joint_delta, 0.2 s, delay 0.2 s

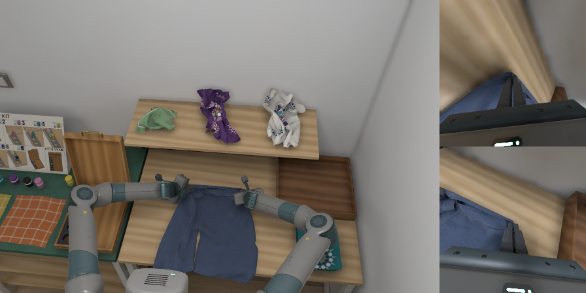R joints 93 37 -117 94 -132 39 -114, 796 -194 46, 64 18 -75, 31 -95 3, 4. L joints 93 25 -117 88 53 -34 147, 798 52 45, 58 -34 -74, 61 -42 67, 5. Torso joints 643. Base. Camera -268 -207 1637, 64 7 -76, 10 -100 -1

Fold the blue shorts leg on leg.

R493497504488491504511496 L499495498485506497496495 B500500500
